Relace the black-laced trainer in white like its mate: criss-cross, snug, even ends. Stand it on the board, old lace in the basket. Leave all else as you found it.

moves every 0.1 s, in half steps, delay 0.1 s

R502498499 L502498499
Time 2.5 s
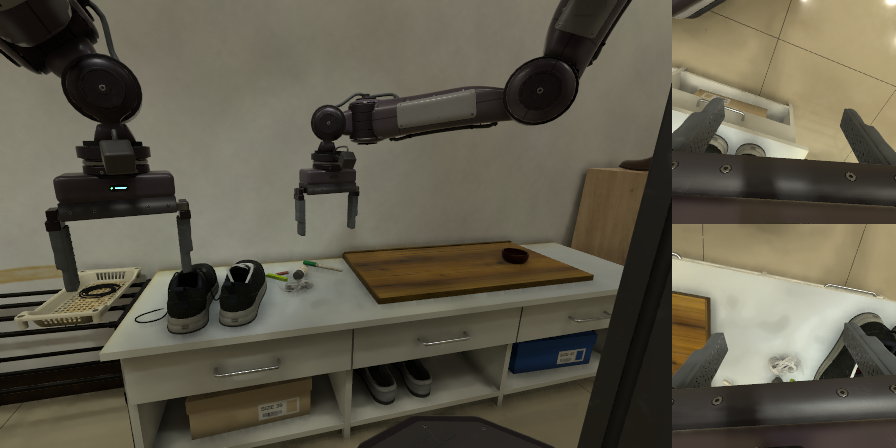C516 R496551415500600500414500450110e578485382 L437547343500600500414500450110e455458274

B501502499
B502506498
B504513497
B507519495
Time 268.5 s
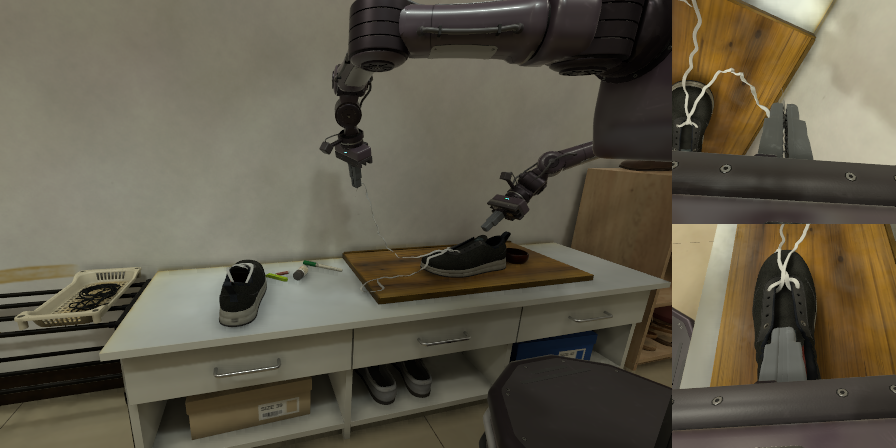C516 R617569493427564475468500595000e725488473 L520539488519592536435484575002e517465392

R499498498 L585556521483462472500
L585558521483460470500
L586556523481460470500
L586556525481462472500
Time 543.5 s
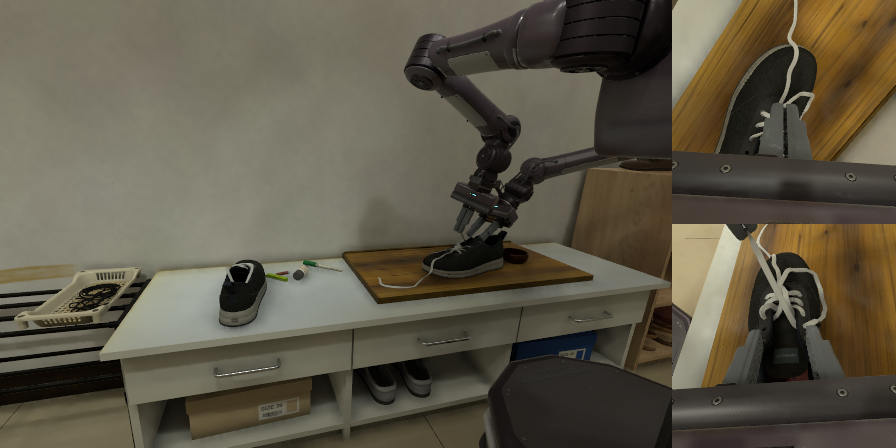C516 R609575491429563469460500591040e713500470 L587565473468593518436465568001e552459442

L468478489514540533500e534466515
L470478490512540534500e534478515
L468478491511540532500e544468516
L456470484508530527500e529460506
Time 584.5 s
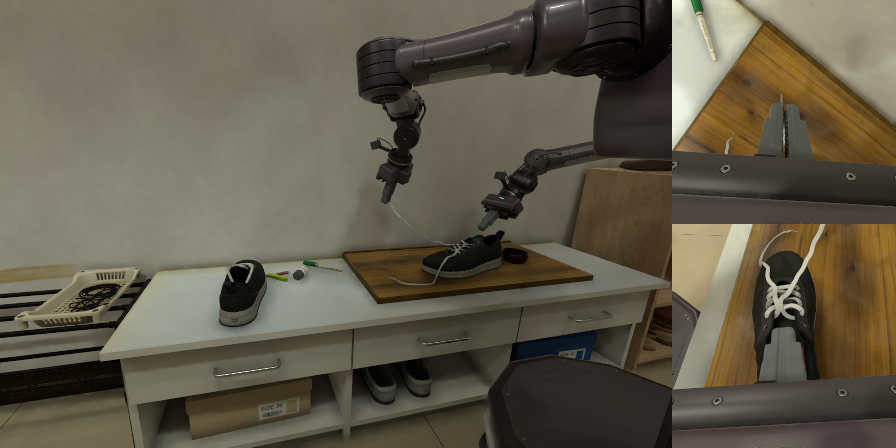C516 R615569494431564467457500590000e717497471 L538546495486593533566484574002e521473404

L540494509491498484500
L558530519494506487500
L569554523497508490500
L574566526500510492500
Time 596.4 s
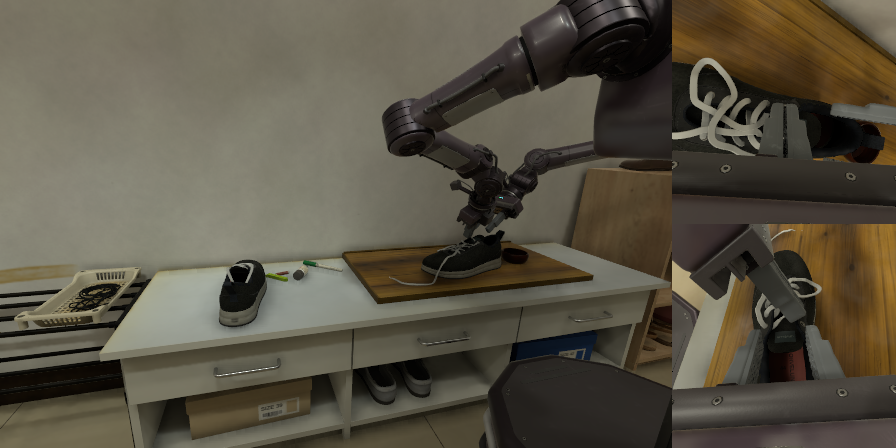C516 R614569494431564467457500590040e717496471 L602573494503584554575462554001e535497415

R472522483 L455472496494456485500
R475524485 L447466489502454493500
R485520490 L439462478513452502500e489496482
R494516495 L437462471517450508500
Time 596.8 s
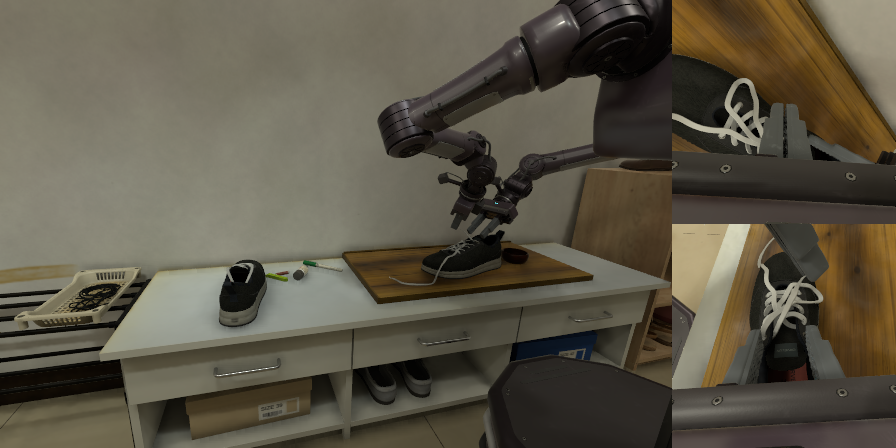C516 R609574491431564467457500590040e713499471 L590566492489583555549457575001e532497411

R499514498 L439462468517452508500
R500508500 L455470474512464507500
L468480482508476506500
L473484487506482505500
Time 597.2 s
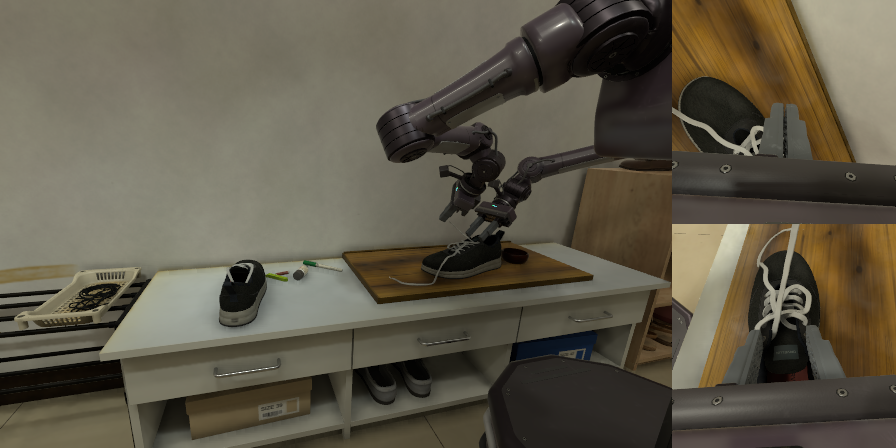C516 R609575491431564467456500590040e711499471 L579559486470576557529450582001e533501408

L482482489507484504500e530554481
L479482485507484504500e549590448
L462478476504484505500e557598417
L444470466504484505500e548574409
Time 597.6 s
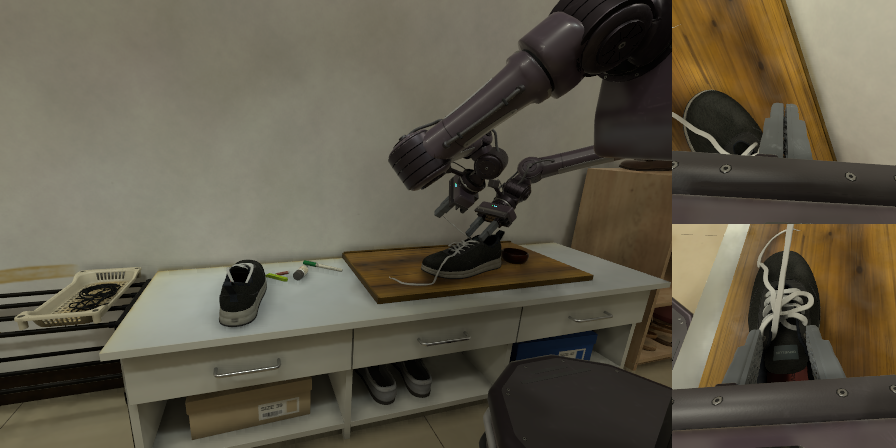C516 R609575491431564466456500590040e711499471 L573555483461573556521447582001e542518397

L434460459504482507500e526542411
L429454456505482509500e508518414
L427452457507482508500e493500425
L433456463506484507500e488494439
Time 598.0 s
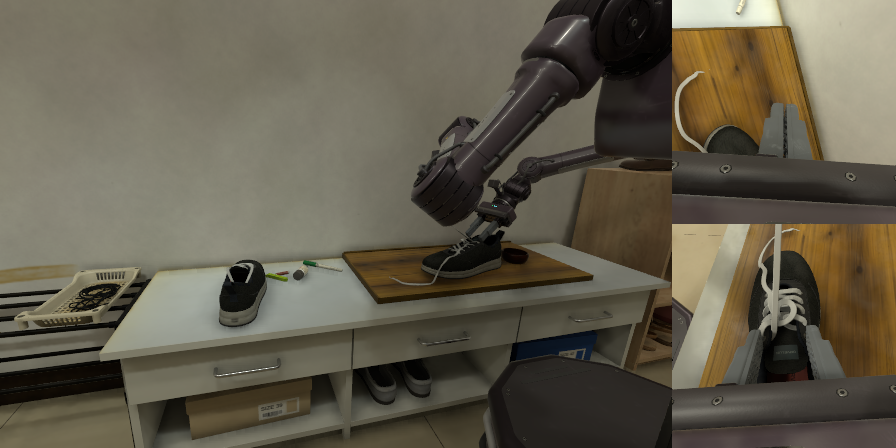C516 R609575491431564466456500590040e711499471 L558546473450569553512445583001e545523378

L444462473504490505500e497496453
L459470481
L472478489501498502500
L486490496
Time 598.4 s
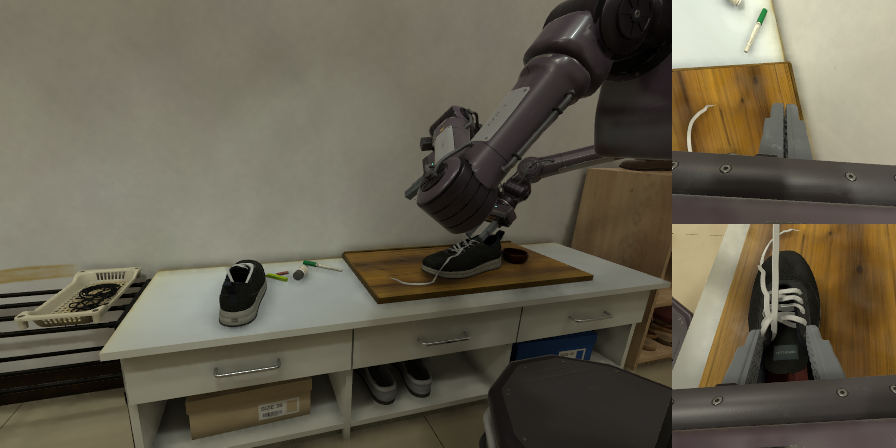C516 R609575491431564466456500590040e711499471 L548539469446567551509444582001e546524369

hold
hold
L502498499
hold
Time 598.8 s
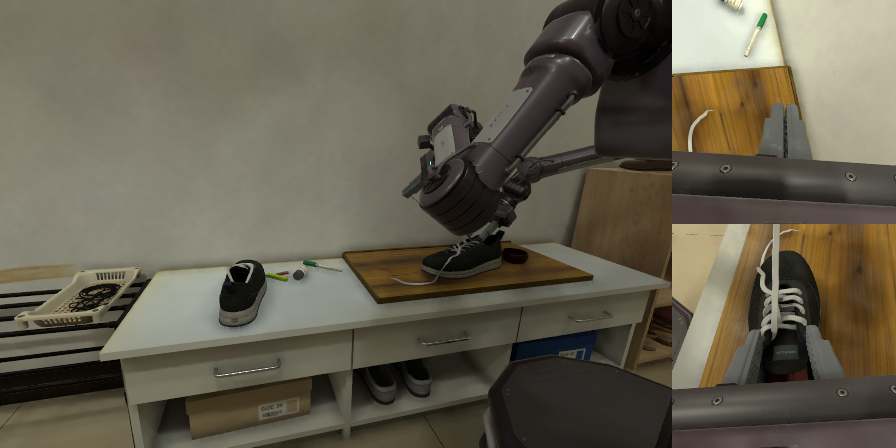C516 R609575491431564466456500590040e711499471 L547539469446567551509444582001e546524369

hold
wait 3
L495496497
L490494495
L493494496
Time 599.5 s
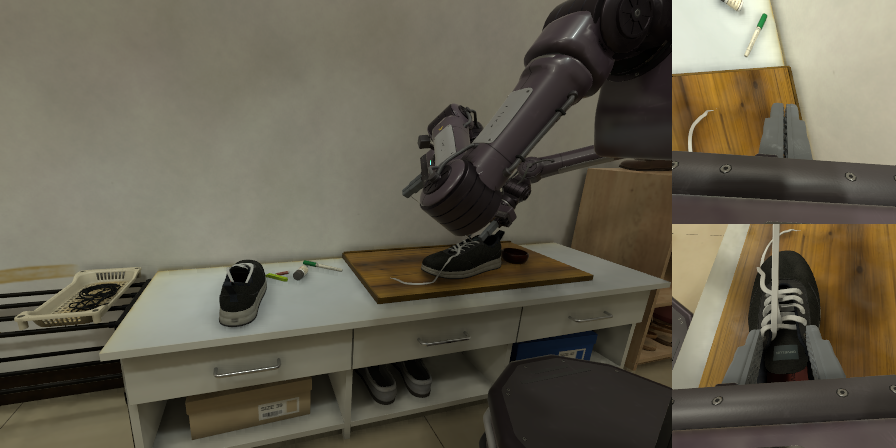C516 R609575491431564466456500590040e711499471 L547538469446567551509444582001e547524368

hold
hold
hold
L497496497
L493494496
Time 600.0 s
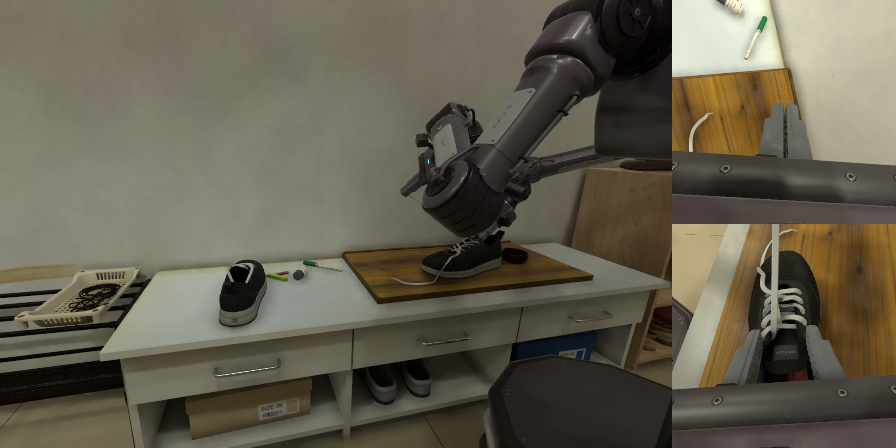C516 R609575491431564466456500590040e711499471 L546538468446567551509444582001e547524368

hold
hold
L498496499
hold
hold
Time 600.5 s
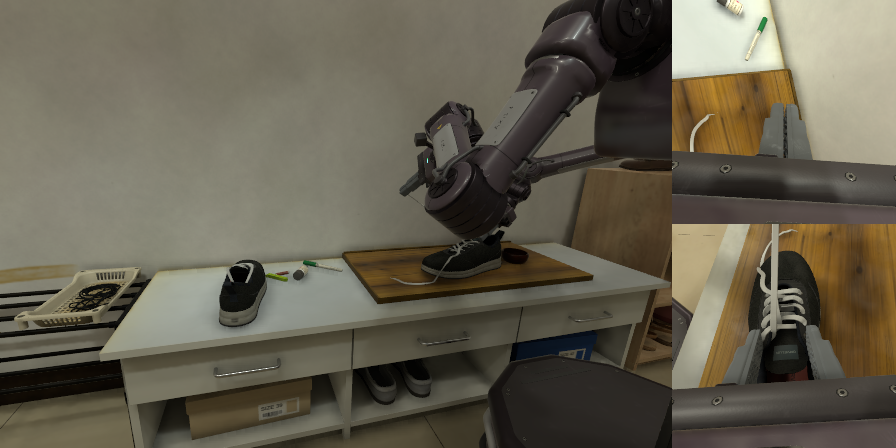C516 R609575491431564466456500590040e711499471 L545538468446567551510444583001e548525367

L498496499
L495496497
hold
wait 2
Le491492496
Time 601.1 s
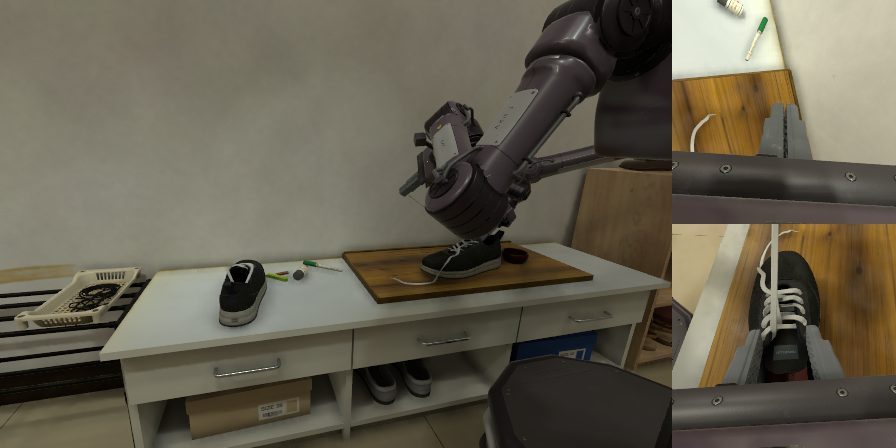C516 R609575491430564467456500590040e711499471 L545538468447567551510444583001e548525367

Le477480486
L498496499e469472480
L498496499e467468479
Le468468482
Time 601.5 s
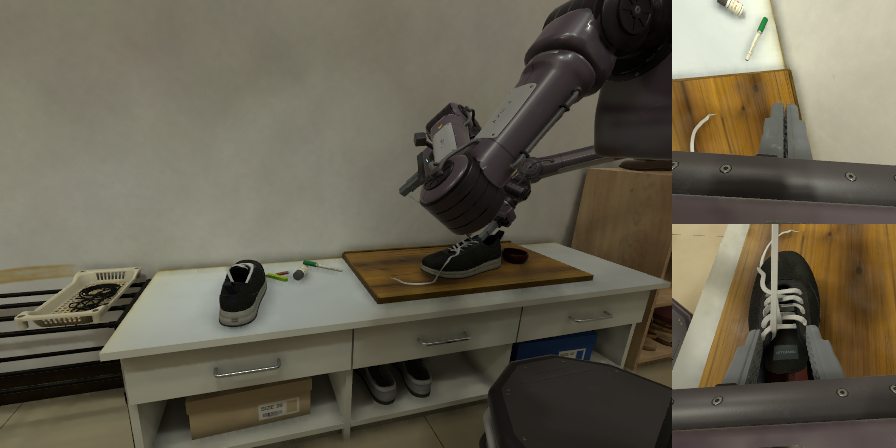C516 R609575491430564467456500590040e711499471 L545538468446567551509444583001e543520363

Le470468484
Le471468488
Le472470491
Le474472495
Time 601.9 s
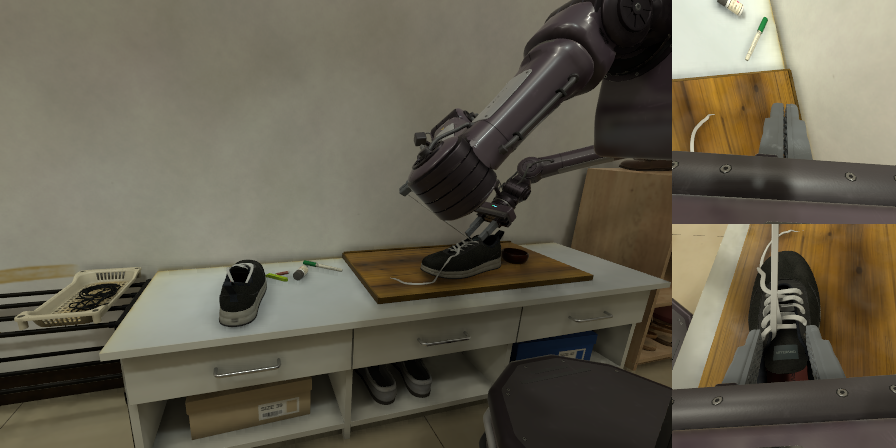C516 R609575491430564467456500590040e711499471 L545537468447567551509444583001e537514360

Le475472499
Le476472505
Le478474509
Le479476513
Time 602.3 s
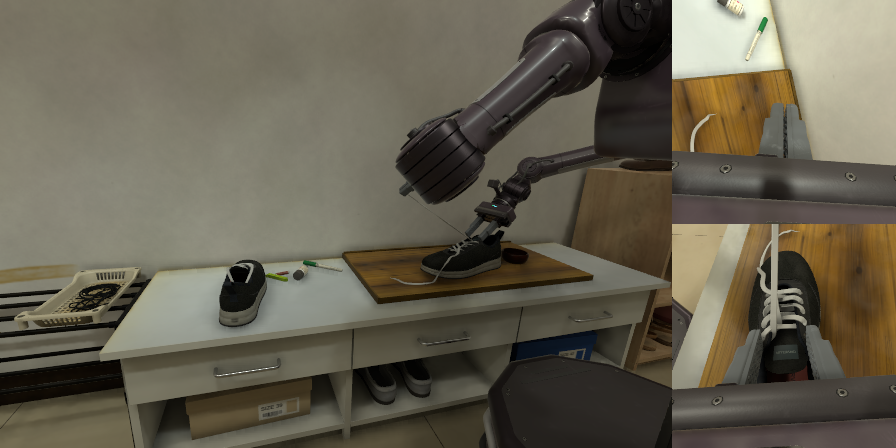C516 R609575491430564467456500590040e711499471 L545537468447567551509444583001e533508360

Le479478514
Le480480518
Le481482522
Le484482523
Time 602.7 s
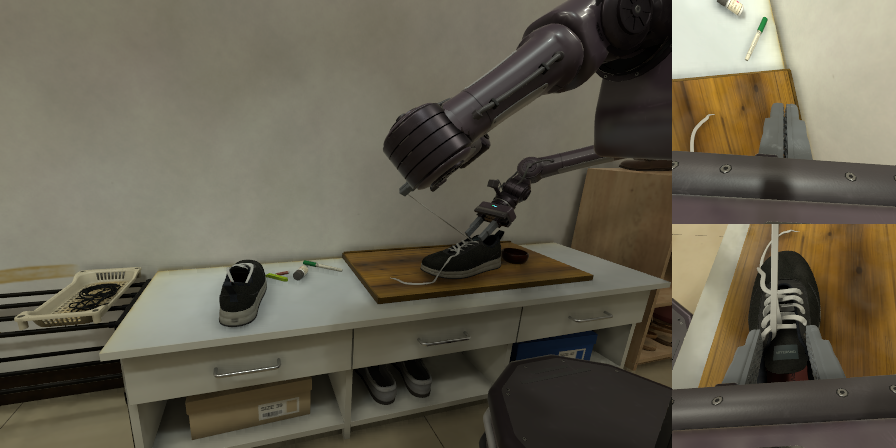C516 R609575491430564467456500590040e711499471 L545537468447567551509444583001e529504363

Le485484525
Le485484527
Le486486529
Le488486531
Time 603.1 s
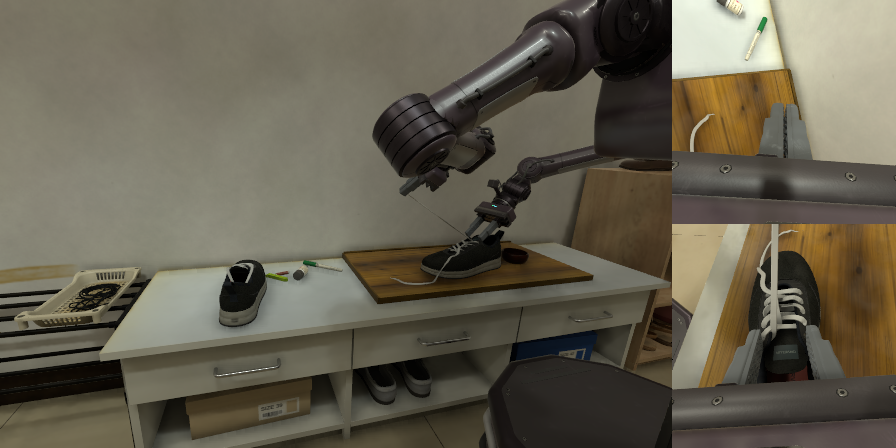C516 R609575491430564467456500590040e711499471 L545537468447567552510444582001e526501368

Le489486532
Le489486532
hold
hold
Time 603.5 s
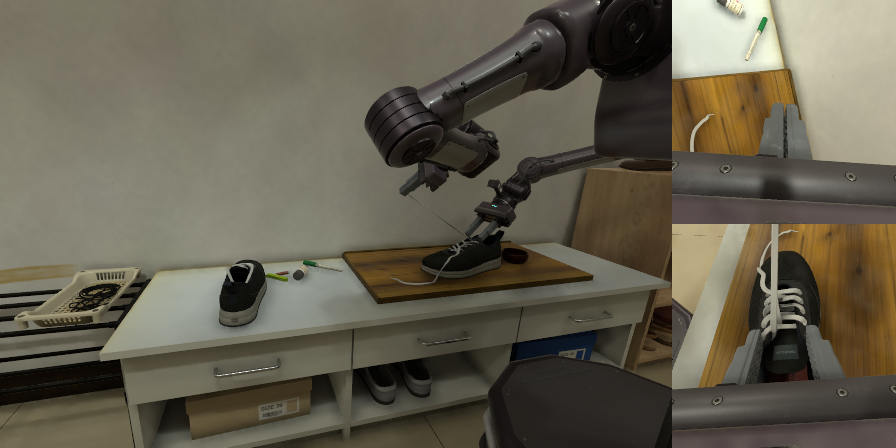C516 R608575491430564467457500590040e711500471 L545537468447567552510444582001e524498374

hold
L510512470505486494500
L522528439507472490500
L527538423509468487500e472424504
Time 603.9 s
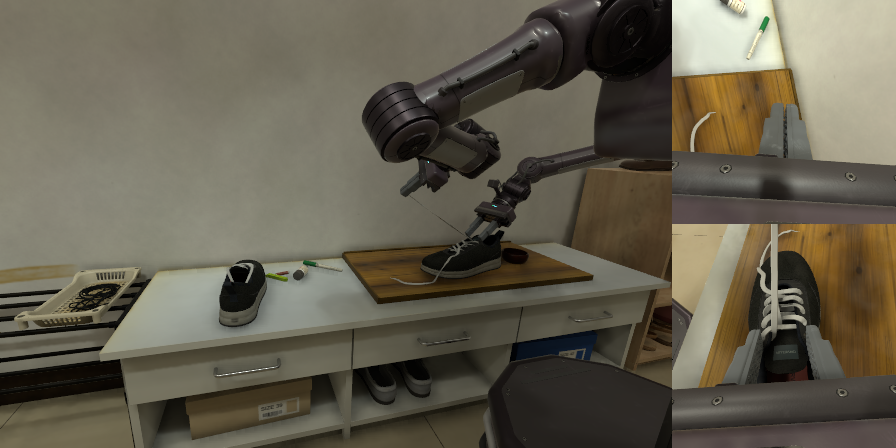C516 R608575491430564467456500590040e711500471 L547540464445568549502442582001e520490374

L532544416510464485500
L534550425503470482500
L539560447491482478500
L540566472481492477500
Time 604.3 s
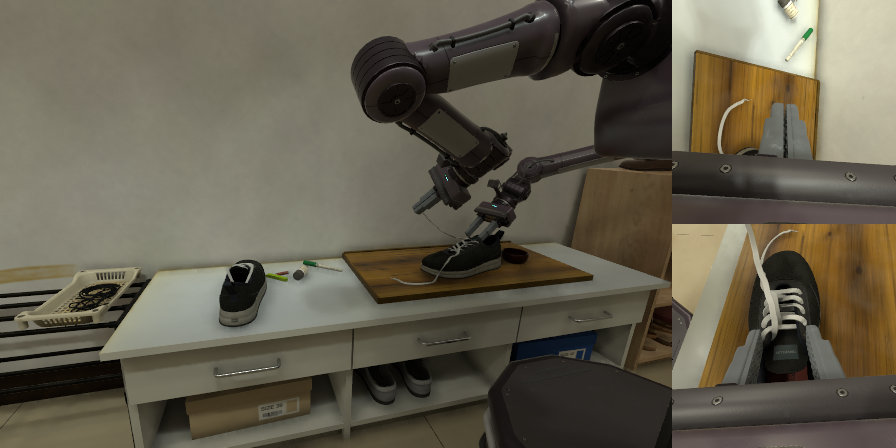C516 R608575491430564467456500590040e711499471 L553550448443573539477441577001e519486374

L535562492475504478500
L532556503475510478500
R504500501 L531560506472512477500
R502488501 L536570508467514474500
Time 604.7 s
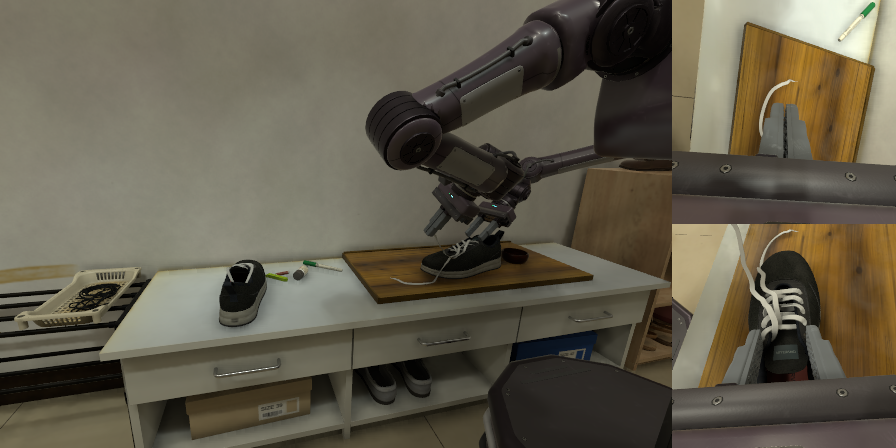C516 R608575491431564467457500590040e711499471 L561563447459588525471461587001e531509373

R507474504500500500460 L538576508462516471500e621616479
R527466513500498500500 L533578507460516470500e637604478
R538472516 L522576504465514473500e631578491
R524486510 L504566505483508484500e600546500
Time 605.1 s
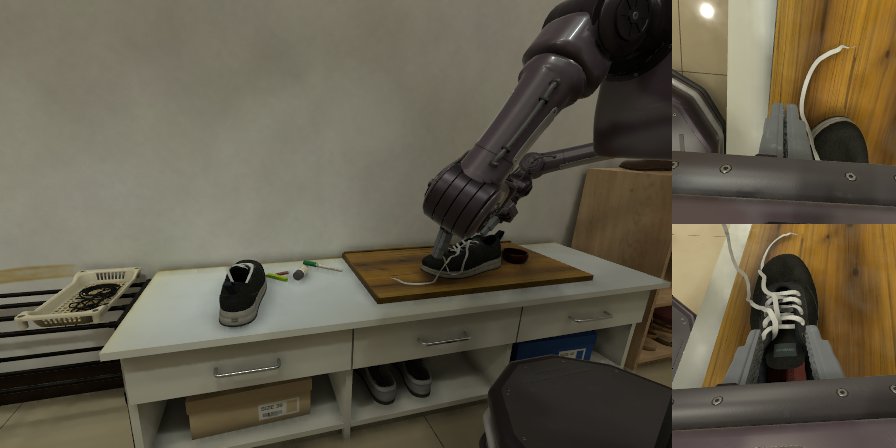C516 R612570493431564467456500590038e716496472 L568581448482598501475494597001e559531370

L487558506
R499498498 L475556507
L470552505
L465542502
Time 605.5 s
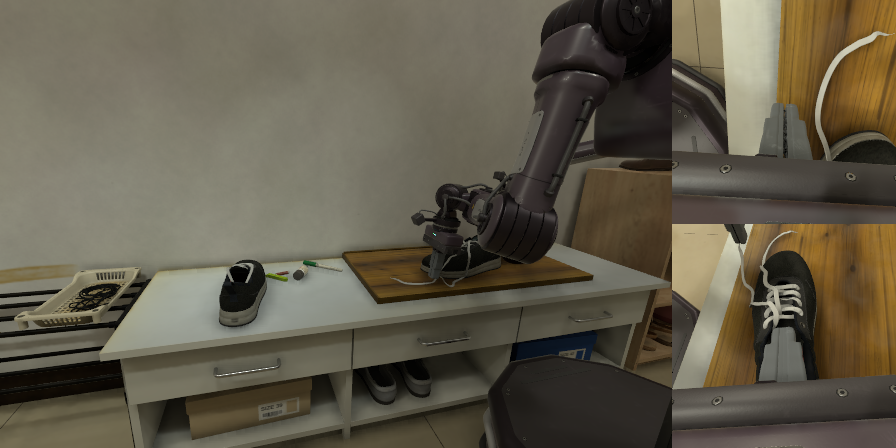C516 R614569494431564466456500590000e716496472 L565595449487599497477500597001e576537369

L460530499
L453514495
L457502494501500502512
L478498496
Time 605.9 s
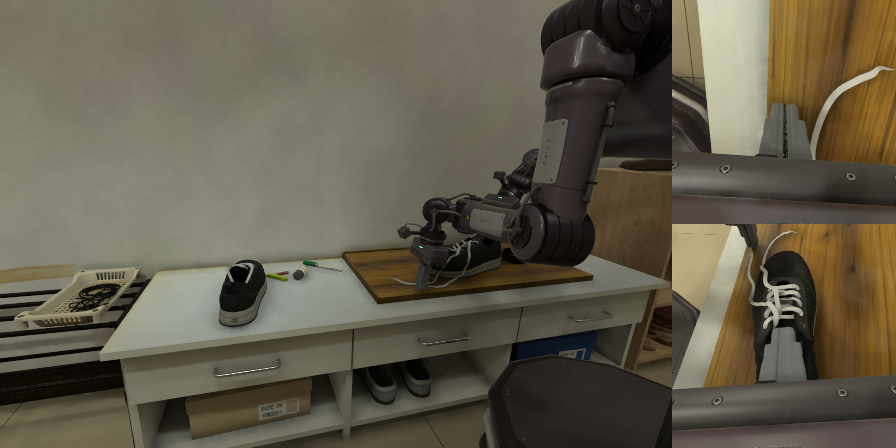C516 R614569494431564466456500590000e716496472 L555601449486599497477500597001e584538370

hold
hold
L499498498
hold
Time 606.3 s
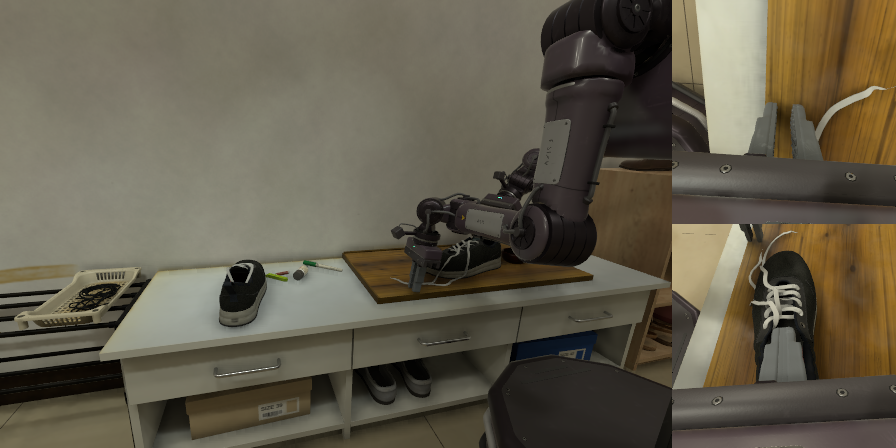C516 R614569494431564466456500590000e716496472 L554600449486599497478500597013e584538370

hold
hold
L497474505501508502500
L494452508504518505500
